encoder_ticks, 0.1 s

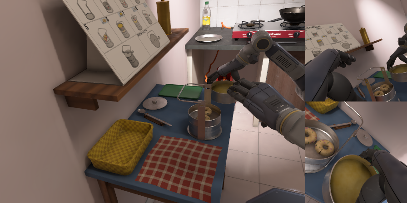R joints -70 5 55 128 -10 -93 6, 397 -129 132, 2 1 -100, 100 6 2, 96, tips 15 -25 117, 22 117 117, 4 117 119, -13 114 118, -29 110 98. L joints 36 1 30 125 103 -115 -36, 294 212 272, 34 -69 -64, -59 37 -72, 96, tips 15 12 123, 21 -106 124, 4 -106 125, -13 -107 122, -28 -104 102. Torso joints 585. Base. Camera 316 755 590, 39 -78 -50, -92 -39 -10
1254,2104,2678,3508,1938,989,2118,96,15,-25,117,22,117,117,4,117,119,-13,114,118,-29,110,98,2461,2055,2391,3475,3220,744,1639,96,15,12,123,21,-106,124,4,-106,125,-13,-107,122,-28,-104,102,585,0,0,2048

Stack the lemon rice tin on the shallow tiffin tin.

1165,2071,2597,3564,1864,923,2244,96,11,-6,123,20,101,122,5,107,121,-10,104,122,-29,110,98,2461,2055,2391,3474,3219,744,1638,96,15,12,123,21,-106,124,4,-106,125,-13,-107,122,-28,-104,102,585,0,0,2048
